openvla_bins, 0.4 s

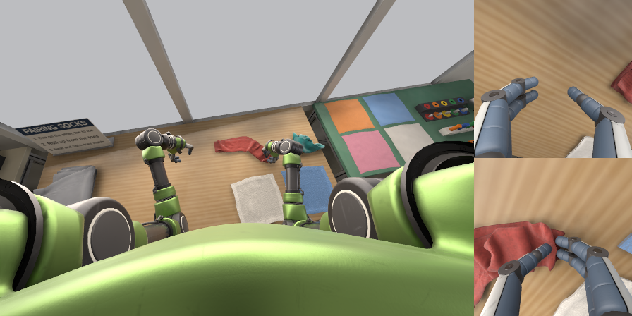R 181 -3 916, -3 38 92, 71 66 -25, 6, tips 0 -11 145, 12 12 146, -12 12 146. L -279 -11 828, -1 41 91, 85 -48 22, 45, tips 0 32 145, 12 -31 146, -12 -31 146. Base. Head -5 66. Camera 1653, 0 -41 -91

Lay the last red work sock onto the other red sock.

127 127 129 128 128 128 0 128 132 128 128 124 128 128 125 128 128 128 128 128 128 128 93 128 128 128 128 128 128 128 128 128 128 128 128 128 128
